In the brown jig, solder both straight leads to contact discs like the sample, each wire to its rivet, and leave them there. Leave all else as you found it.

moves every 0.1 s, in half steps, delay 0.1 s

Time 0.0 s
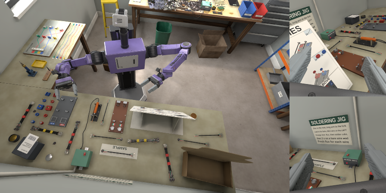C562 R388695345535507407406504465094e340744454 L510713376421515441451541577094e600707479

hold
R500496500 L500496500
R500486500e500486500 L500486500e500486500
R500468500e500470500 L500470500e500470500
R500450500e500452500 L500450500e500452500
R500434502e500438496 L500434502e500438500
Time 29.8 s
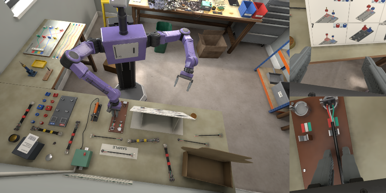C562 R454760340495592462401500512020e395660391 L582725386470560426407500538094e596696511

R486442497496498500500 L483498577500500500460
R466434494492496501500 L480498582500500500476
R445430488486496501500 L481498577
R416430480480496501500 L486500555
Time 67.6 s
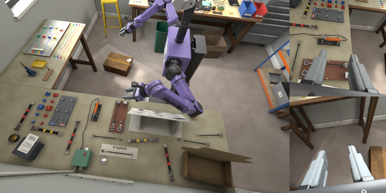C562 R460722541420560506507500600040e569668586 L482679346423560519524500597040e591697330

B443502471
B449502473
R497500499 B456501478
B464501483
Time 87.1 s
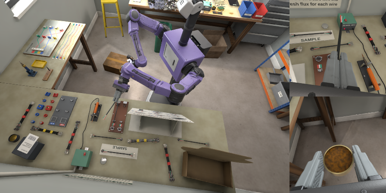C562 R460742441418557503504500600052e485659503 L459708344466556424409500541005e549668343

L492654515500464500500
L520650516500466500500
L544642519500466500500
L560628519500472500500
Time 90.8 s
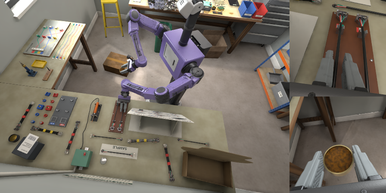C562 R460742441418557503504500600052e485659503 L468760349490556418401500512020e537693352

hold
R487492509500494500500 L502488500
R470486519500484500500 L500476498
R448478533500472500500 L496454496
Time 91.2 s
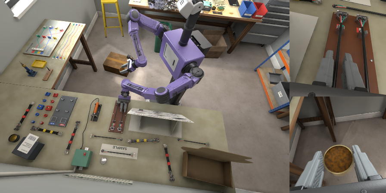C562 R459741442418557501501500600052e485658505 L469759349490556418401500512020e537692352

R433474545500464500500 L494432495498500500500
R424480554500458500500 L485408490496502500500
R419488558500454500500 L478390484494504501500
R419502558498452500500 L469374475492506501500
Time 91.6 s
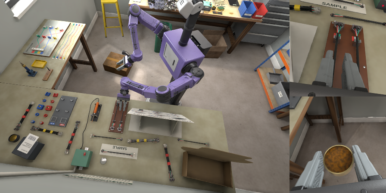C562 R448738449420558485482500598052e488660527 L467747347489555417401500513020e538685351

R420514556498452500500 L461364468490508501500
R426522550498456502500 L458356463490510501500
R437526546500462502500 L456354459490512501500
R456520534500474502500 L459352455494516501500
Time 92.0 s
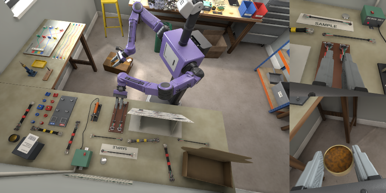C562 R436740457425557467460500591052e495669547 L461727342485551415402500517020e540675351

R476512520 L463354454496520502500
L471356449500524500500
R498500502500498500500 L478358445502528500500
L490360443506534499500
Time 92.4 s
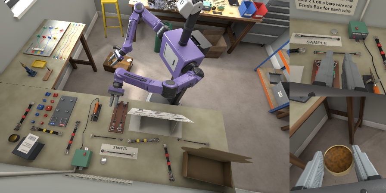C562 R433742459427557462454500589052e497672551 L456705335476550417404500528020e545667348

R500500500 L502364442508540497500
L522372442513544495500
L542382444513548493500
L566394449515546492500
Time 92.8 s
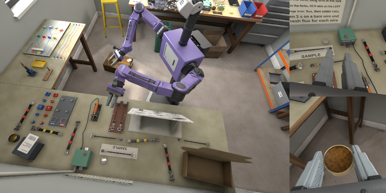C562 R433742460427557462454500589052e497672551 L457686327460555426412500548020e558662338

L587406455515544492500
L606418465513538491500
L621430475511532493500
L634442484507524493500e625520455
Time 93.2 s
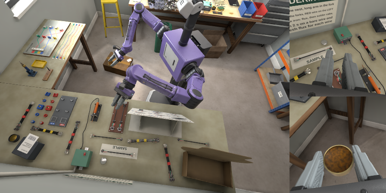C562 R433742459427557462454500589052e497672551 L471672321448561440424500566020e576661329

L644452493505518494500
L649462500
L650468504
L652472510500498500500
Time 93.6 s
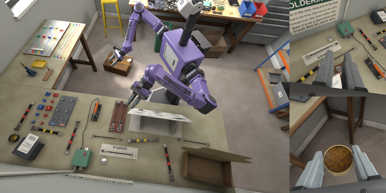C562 R433742459427557462454500589052e497672551 L493665320445563446430500572020e595665324

L651474514500496502500
L647478518498492502500
L639480517498492502500
L623484517498490502500
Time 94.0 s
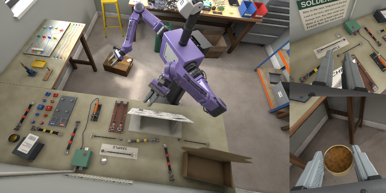C562 R433742459427557462454500589052e497672551 L515661322444561444429500570020e610672323

L605486515498490502500
L573492510
L542496506
hold
